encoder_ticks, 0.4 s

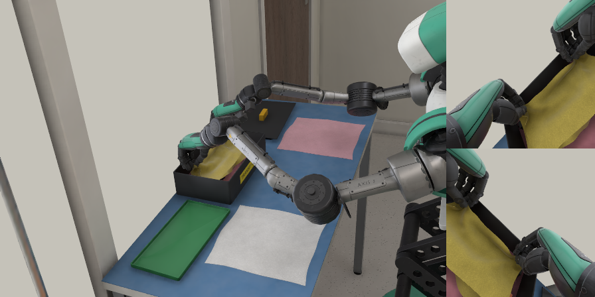R joints 76 15 -46 66 32 -62 23, 752 -72 80, 20 5 -98, 95 21 21, 0, tips 15 44 122, 24 53 125, 3 50 124, -13 48 122, -27 49 110. L joints 78 22 -50 68 41 -59 19, 754 109 84, 21 -5 -98, -94 27 -21, 0, tips 17 -44 123, 17 -57 126, 4 -50 123, -12 -48 122, -27 -50 109. Torso joints 167. Base. Camera 112 1230 849, 38 -78 -49, -92 -39 -8
2913,2222,1526,2803,2411,1339,2309,0,15,44,122,24,53,125,3,50,124,-13,48,122,-27,49,110,2940,2303,1474,2819,2519,1379,2260,0,17,-44,123,17,-57,126,4,-50,123,-12,-48,122,-27,-50,109,167,0,0,2048

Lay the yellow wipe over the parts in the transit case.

2913,2222,1526,2803,2411,1339,2309,18,15,28,125,22,65,125,4,64,125,-13,67,123,-28,67,110,2940,2303,1474,2819,2519,1379,2260,19,15,-28,124,21,-66,125,4,-64,125,-12,-63,122,-28,-66,109,167,0,0,2048
